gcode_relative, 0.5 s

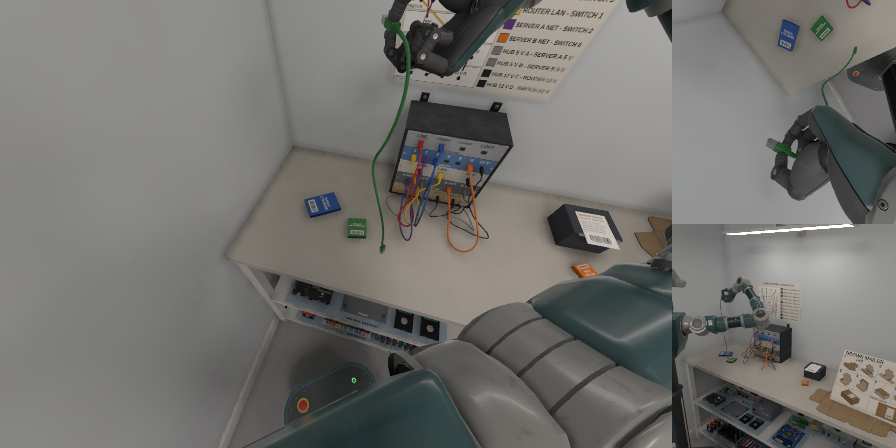R 432 -221 533, 41 91 4, 9 0 -100, 0, tips 20 36 106, 19 56 108, 6 45 63, -10 43 56, -22 42 51. Base. Camera 119 -33 631, 53 -21 -82, -37 -93 0

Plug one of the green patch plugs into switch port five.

G91 G1 X11.0 Y5.7 Z3.3 A18.0 B2.1 C-5.3 S0.0
M100 (thumb) -1.1 -1.6 0.4
